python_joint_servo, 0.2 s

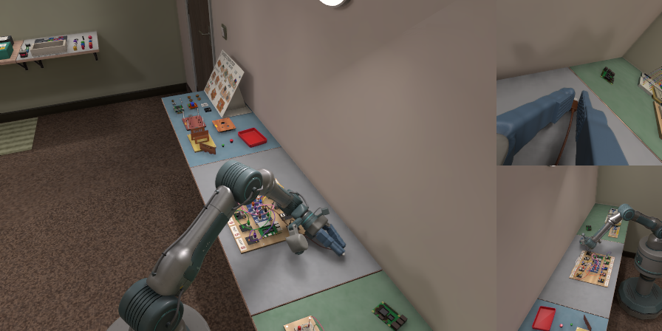R joints -7 56 85 -74 73 -54, 679 -144 39, 10 -91 -40, -96 -19 20, 9. Torso joints 81. Base. Camera -148 -598 1063, 54 61 -58, 73 -68 -3
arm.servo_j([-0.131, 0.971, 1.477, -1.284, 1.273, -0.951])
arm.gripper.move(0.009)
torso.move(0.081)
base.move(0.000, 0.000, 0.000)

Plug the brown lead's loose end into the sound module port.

arm.servo_j([-0.135, 0.956, 1.476, -1.261, 1.279, -0.948])
arm.gripper.move(0.007)
